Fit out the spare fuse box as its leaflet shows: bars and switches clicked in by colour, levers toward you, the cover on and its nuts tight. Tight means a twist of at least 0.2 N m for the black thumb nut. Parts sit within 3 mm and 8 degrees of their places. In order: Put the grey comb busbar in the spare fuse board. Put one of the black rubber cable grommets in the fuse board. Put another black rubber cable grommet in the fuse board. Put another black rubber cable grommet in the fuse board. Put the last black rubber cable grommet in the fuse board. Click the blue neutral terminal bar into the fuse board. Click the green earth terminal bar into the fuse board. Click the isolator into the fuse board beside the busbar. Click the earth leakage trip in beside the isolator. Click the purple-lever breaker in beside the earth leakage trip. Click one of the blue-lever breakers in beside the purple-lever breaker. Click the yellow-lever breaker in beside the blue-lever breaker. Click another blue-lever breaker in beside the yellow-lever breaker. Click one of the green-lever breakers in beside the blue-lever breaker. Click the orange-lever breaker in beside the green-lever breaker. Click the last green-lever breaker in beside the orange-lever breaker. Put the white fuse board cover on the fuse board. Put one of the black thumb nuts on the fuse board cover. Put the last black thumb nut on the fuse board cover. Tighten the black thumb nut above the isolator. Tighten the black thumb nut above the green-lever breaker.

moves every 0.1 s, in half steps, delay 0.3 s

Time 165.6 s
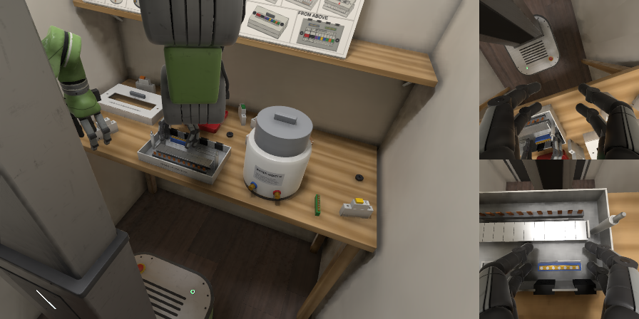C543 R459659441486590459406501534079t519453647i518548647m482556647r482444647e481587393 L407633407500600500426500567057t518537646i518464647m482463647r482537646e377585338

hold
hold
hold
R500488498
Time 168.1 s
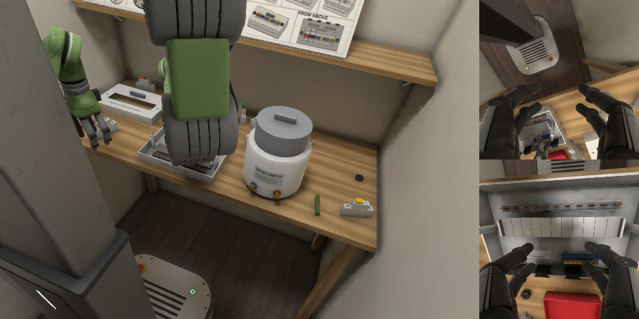C543 R469654436511599496407512534079t519453647i518548647m482547648r482452647e483596365 L407633407500600500426500568057t518537646i518464647m482463647r482537646e377585338

R500512500m500504496
R500524498m500502497
R500536498m500501499
R504538497m500501503
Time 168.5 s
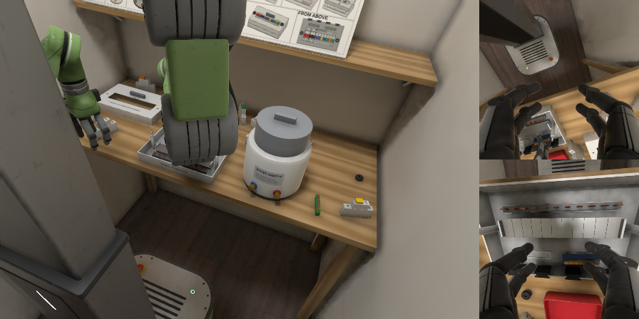C543 R469655436511599496407512534079t519453647i518548647m482549645r482452647e483596365 L407633407500600500426500567057t518537646i518464647m482463647r482537646e377585338

R505534495m500493505
R509516495m500492505
R509494495
R507490495m500492504
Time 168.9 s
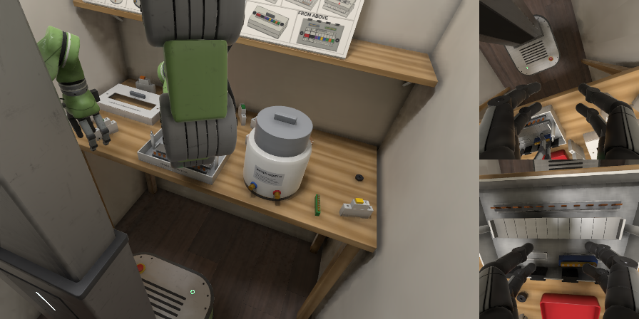C543 R468657437509600499406509534079t519453647i518548647m482544641r482452647e483597364 L407632406500600500426500567057t518537646i518464647m482463647r482537646e377585337

R504494497m500492504
R502496498m500501503
Rm500509502
Rm500519499
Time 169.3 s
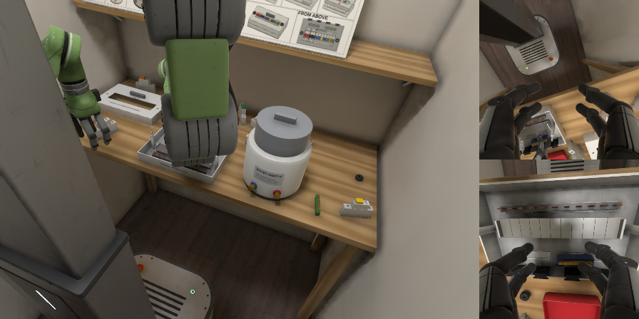C543 R469655437511599496407511534079t519453647i518548647m482538647r482452647e483596365 L407633407500600500426500567057t518537646i518464647m482463647r482537646e377585338

hold
Rm500516497
Rm500512496
Rm500504496
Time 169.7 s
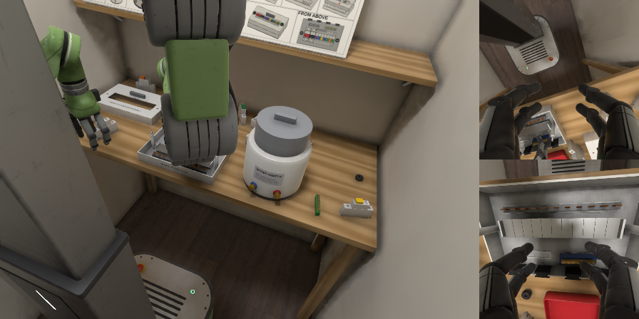C543 R469654436511599496407512534079t519453647i518548647m482550648r482452647e483596365 L407632406500600500426500568057t518537646i518464647m482463647r482537646e377585338

Rm500498498
Rt500498500i500502500m500494501r500498500
R496492503495500505500t500495500i500504500m500495503r500496500
R489484508485502510500
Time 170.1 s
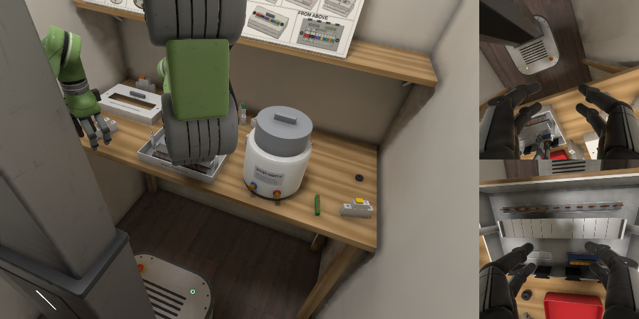C543 R469655436512599495407512534079t519453647i518548647m482557644r482452647e483596365 L407633407500600500426500567057t518537646i518464647m482463647r482537646e377585338

R478484515473502520500
R469492521461504528500
R467500523459504528500
R473504520463504525500
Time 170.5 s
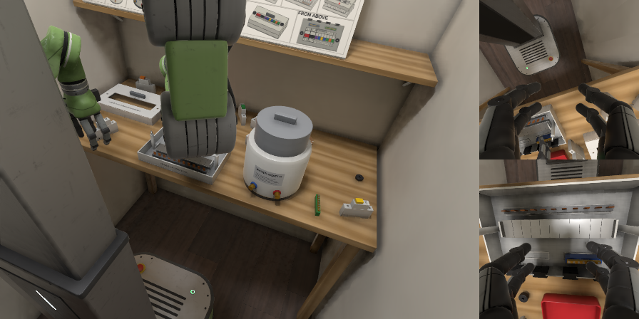C543 R467653437505599485406509534087t519448647i518551647m482553646r482449647e482593372 L407632406500600500426500567057t518537646i518464647m482463647r482537646e377585338

R482506513474502520500
R489502506486502512500
hold
hold
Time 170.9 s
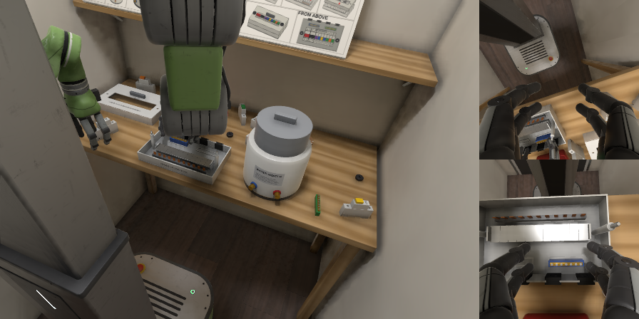C543 R460653441487591461406501534087t519448647i518552647m482552647r482448647e481586390 L407633407500600500426500568057t518537646i518464647m482463647r482537646e377585338

hold
R502500498500500500500
hold
hold
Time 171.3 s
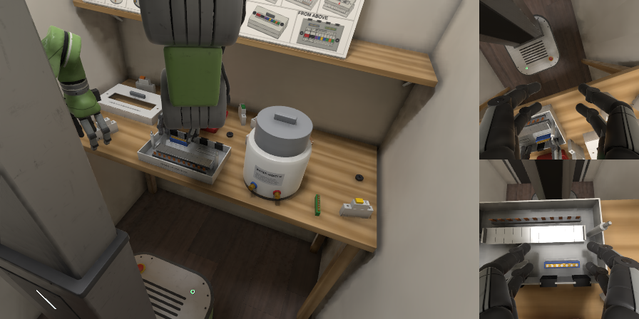C543 R460653441485590459406500535087t519448647i518552647m482552647r482448647e481586392 L407633407500600500426500568057t518537646i518464647m482463647r482537646e377585337

Rt500504500i500496500m500495500r500504500
hold
hold
hold
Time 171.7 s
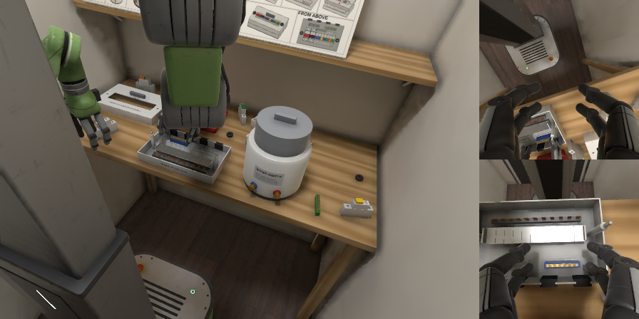C543 R460653441485590458406500535086t519449647i518551647m482552647r482449647e481586392 L407633407500600500426500567057t518537646i518464647m482463647r482537646e377585338

Rt500501500
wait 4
R509498493513498492500
R522496483528498482500
R533496473542498470500
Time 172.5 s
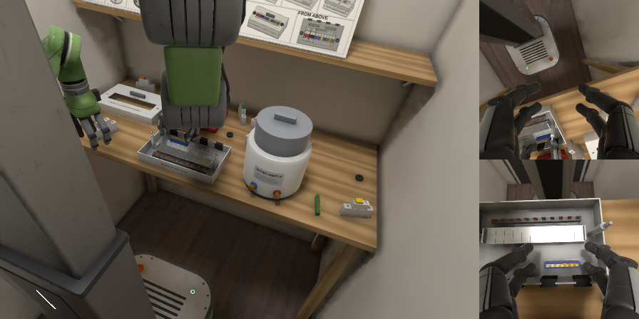C543 R460653441485590458406500535079t519452647i518548647m482548647r482452647e481586392 L407633407500600500426500567057t518537646i518464647m482463647r482537646e377585338

R538498468550496465500
R533502473542496472500
R520508485526498482500
R509516495511500490500
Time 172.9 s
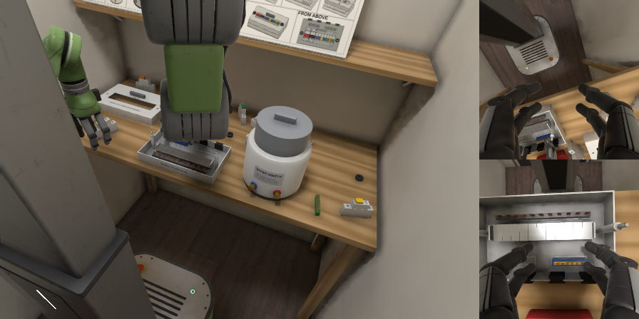C543 R465653438500598479406507534079t519452647i518548647m482548647r482452647e482593373 L407633407500600500426500568057t518537646i518464647m482463647r482537646e377585337

R502522500
R500526500
R504534497m500502501
R508534497m500504502
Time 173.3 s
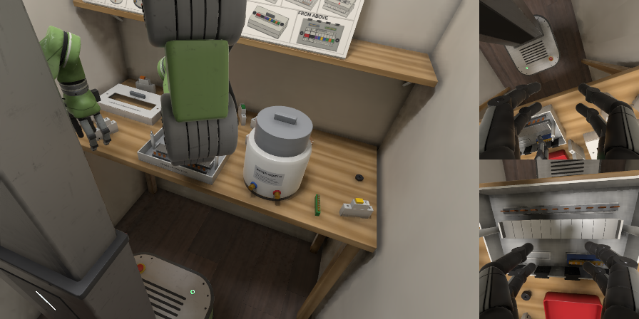C543 R469655436511599496407512535079t519452647i518548647m482547646r482452647e483596365 L407632406500600500426500567057t518537646i518464647m482463647r482537646e377585338

R508528497m500502503
R508512497m500500503
R508496497m500498504
R506494497
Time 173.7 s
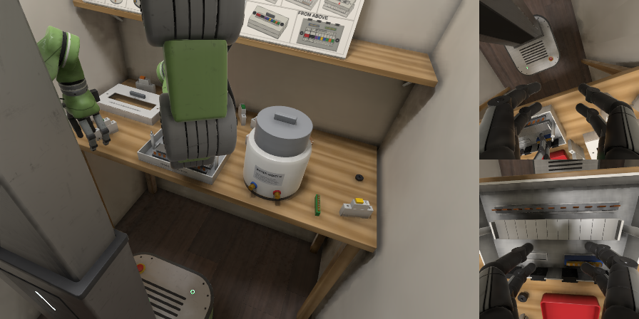C543 R468656436509600499406509534079t519452647i518548647m482544644r482452647e484597364 L407632406500600500426500567057t518537646i518464647m482463647r482537646e377585337

Rm500498503
R502500498m500501502
Rm500504501
R502500498t500498500i500502500m500506498r500498500
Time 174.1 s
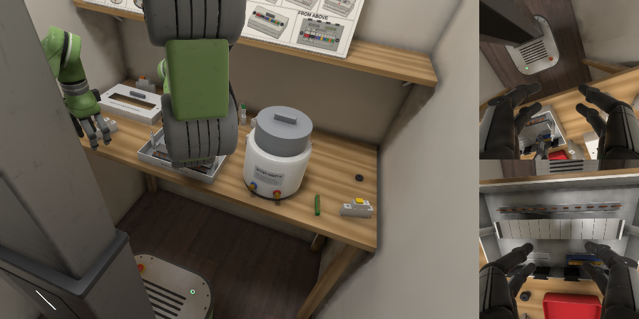C543 R469655436510599497407511534079t519452647i518548647m482545647r482452647e483596364 L407633407500600500426500567057t518537646i518464647m482463647r482537646e377585338

R502488500
R508474503500500500500t500498500m500506497
R534460513506504501500m500502499e509486495
R564454523512508502500m500499500e515488492
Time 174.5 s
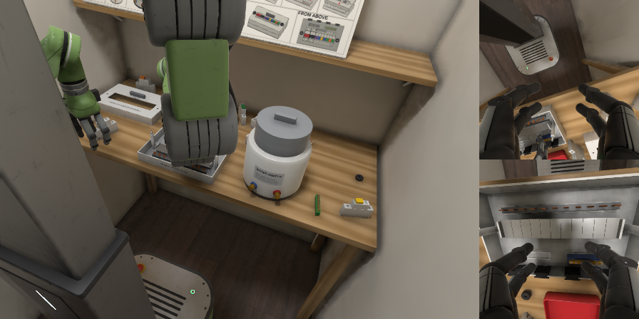C543 R469655436511599496407512535081t519452647i518549647m482548648r482451647e483596365 L407633406500600500426500568057t518537646i518464647m482463647r482537646e377585338

R591452532519512503500m500499501e521494489
R608456537521514503500e523500491
R616456538523516505500e524498497
R618456536523516507500
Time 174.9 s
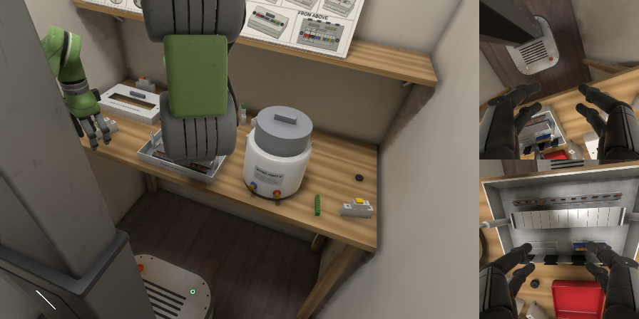C543 R478646440510600502408508539083t519450647i518550647m482551646r482450647e486594363 L407633407500600500426500567057t518537646i518464647m482463647r482537646e377585337

R620458532521516507500
R621458527519518507500
R622458521518520510500
R623458511518520514500
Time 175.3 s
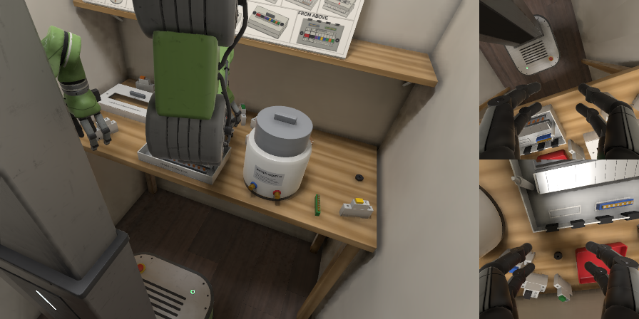C543 R502637448506598517413497549083t519450647i518550647m482550647r482450647e491594364 L407633407500600500426500567057t518537646i518464647m482463647r482537646e377585337

R623458501516520516500
R624460489512522516500
R621464473509524519500
R619470459505524522500
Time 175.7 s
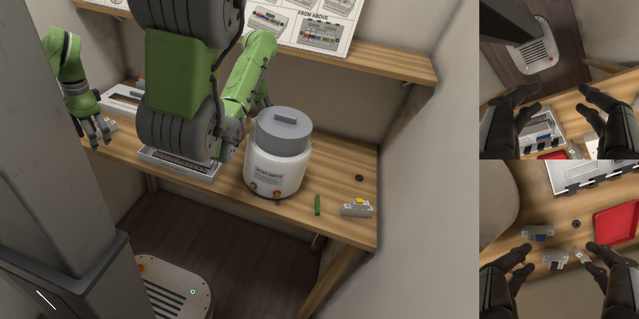C543 R527629452500596529421482559083t519450647i518550647m482550647r482450647e499592368 L407633407500600500426500567057t518537646i518464647m482463647r482537646e377585337

R613480442501526522500
R605488425495528523500
R592500410491528523500
R581512402487530524500
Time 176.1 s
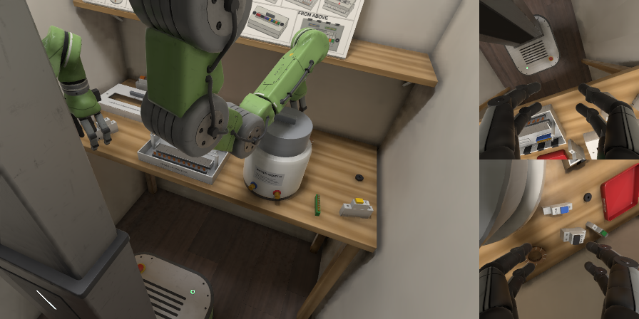C543 R552622446491593535436468570083t519450647i518550647m482550647r482450647e511588370 L408633407500600500426500567057t518537646i518464647m482463647r482537646e377585337

R564528394483532523500
R547538390478534519500
R529552389474536516500
R513564391472538514500
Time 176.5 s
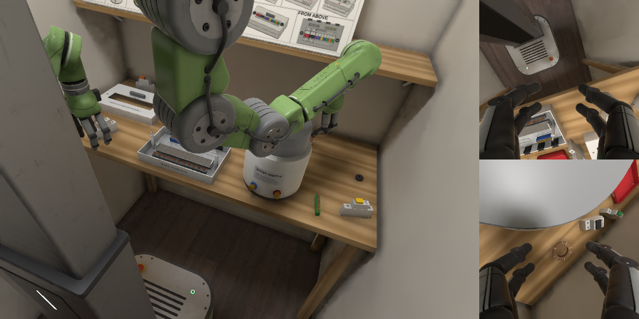C543 R570623427481593532459463583083t519450647i518550647m482550647r482450647e521585366 L408633407500600500426500567057t518537646i518464647m482463647r482537646e377585337

R497574395469538512500
R489578405469538508500e476516475 Le500502500
R483574420471534506500
R481566434476528503500
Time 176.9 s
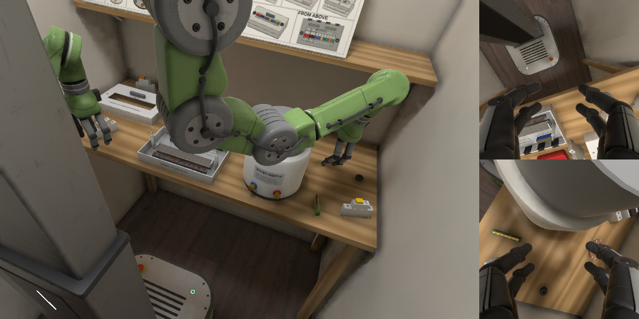C543 R576634404477595521486475596083t519450647i518550647m482550647r482450647e520587360 L408632406500600500426500567057t518537646i518464647m482463647r482537646e377585337

R481556450480522501500
R485548462484518500500
R488538473490512499500
R492530483494506499500
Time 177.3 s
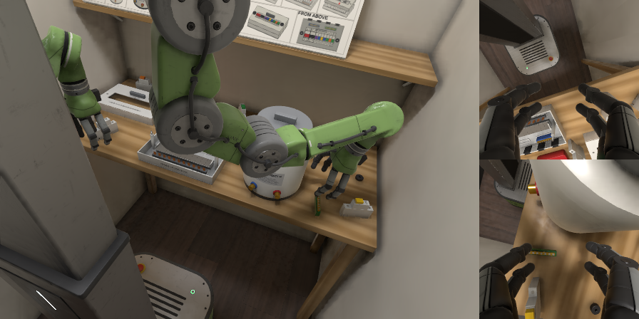C543 R573649388475596509510493599083t519450647i518550647m482550647r482450647e515591356 L408632406500600500426500568057t518537646i518464647m482463647r482537646e377585337

R495518493496504499500
R497510496
R498502498
hold
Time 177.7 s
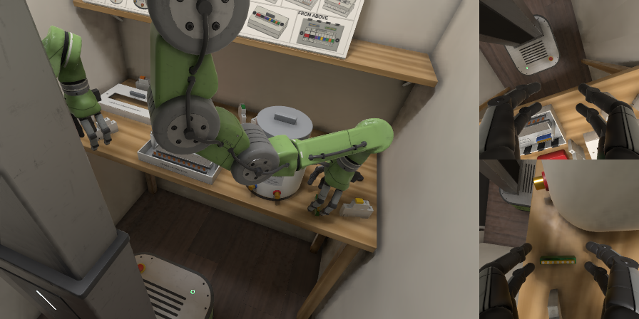C543 R571657383476597505517500598083t519450647i518550647m482550647r482450647e513593355 L408632406500600500426500568057t518537646i518464647m482463647r482537646e377585337

hold
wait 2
R496500503
hold
hold
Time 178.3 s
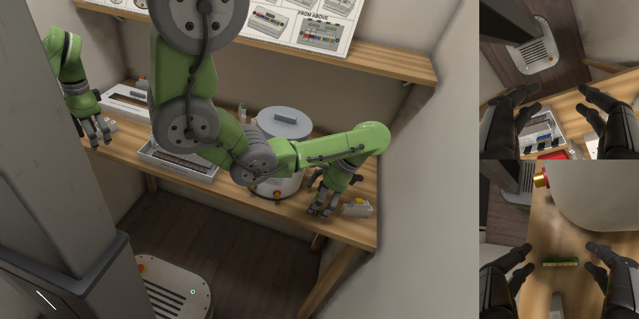C543 R571658383476597504518500598083t519450647i518550647m482550647r482450647e513594355 L408632406500600500426500567057t518537646i518464647m482463647r482537646e377585337

hold
R496510501
R494518503
R494518503
R498508500
